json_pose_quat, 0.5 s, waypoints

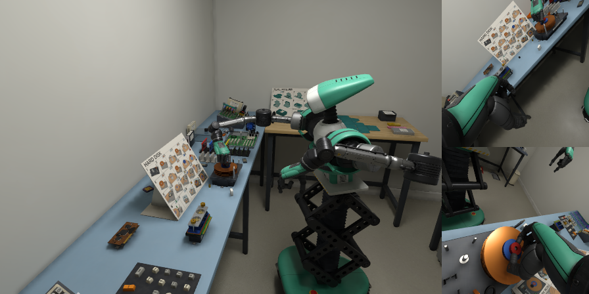R 558 -120 91, 0 -1 -100, -42 91 -1, 12, tips 17 28 106, 17 65 108, 7 43 68, -10 40 60, -21 40 54. L 331 399 221, -1 0 -100, -86 50 1, 38, tips 15 -10 125, 15 -83 126, 6 -43 74, -10 -40 66, -22 -39 59. Base. Camera 591 1297 762, -1 -93 -37, -100 2 -2
{"right": {"position": [0.558, -0.120, 0.091], "rotation": [0.000, 0.216, -0.976, 0.007], "gripper": 0.012, "thumb": [0.017, 0.028, 0.106], "index": [0.017, 0.065, 0.108], "middle": [0.007, 0.043, 0.068], "ring": [-0.010, 0.040, 0.060], "little": [-0.021, 0.040, 0.054]}, "left": {"position": [0.331, 0.399, 0.221], "rotation": [0.004, 0.498, -0.867, -0.003], "gripper": 0.038, "thumb": [0.015, -0.010, 0.125], "index": [0.015, -0.083, 0.126], "middle": [0.006, -0.043, 0.074], "ring": [-0.010, -0.040, 0.066], "little": [-0.022, -0.039, 0.059]}, "base": [0.000, 0.000, 0.000]}

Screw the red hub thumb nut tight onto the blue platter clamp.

{"right": {"position": [0.558, -0.122, 0.092], "rotation": [0.001, -0.294, -0.956, 0.001], "gripper": 0.000, "thumb": [0.018, 0.033, 0.104], "index": [0.018, 0.058, 0.105], "middle": [0.007, 0.044, 0.063], "ring": [-0.010, 0.041, 0.057], "little": [-0.021, 0.041, 0.052]}, "left": {"position": [0.331, 0.398, 0.221], "rotation": [0.002, 0.504, -0.864, -0.003], "gripper": 0.039, "index": [0.015, -0.084, 0.126], "middle": [0.006, -0.044, 0.074], "little": [-0.021, -0.039, 0.060]}}
